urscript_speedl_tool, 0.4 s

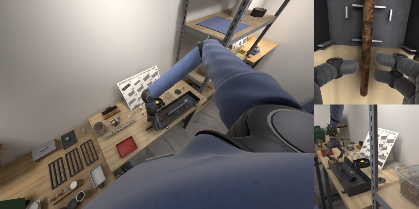R -30 851 381, 3 100 2, 60 0 -80, 24, tips 0 -24 158, 15 22 160, -15 22 160. Base. Head -24 55. Camera 1726, 0 82 57, 100 0 0

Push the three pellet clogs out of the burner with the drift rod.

speedl(in_tool([-0.031, 0.000, 0.037, -0.01, 0.01, 0.00]), a=5)
rq_move(214)
set_thumb([0.000, 0.000, 0.000])
set_index([0.000, 0.000, 0.000])
set_middle([0.000, 0.000, 0.000])
set_base([0.000, 0.000, 0.000])
set_head([0.00, 0.00])
